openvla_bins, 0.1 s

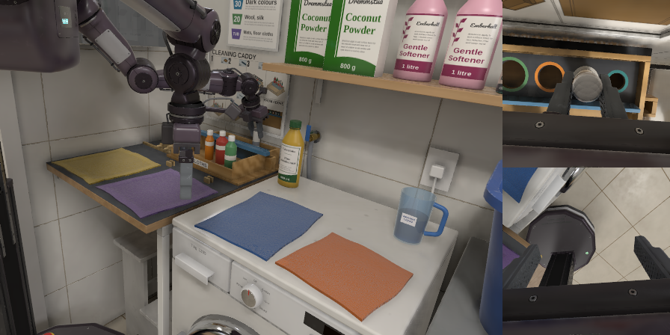R -131 25 700, -9 93 35, 19 36 -91, 110. L 21 -131 1374, 16 79 60, 77 28 -57, 28. Base. Camera 1321, 8 -93 -35

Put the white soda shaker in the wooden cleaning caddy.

128 128 128 128 128 128 255 128 130 129 128 128 128 59 128 128 128
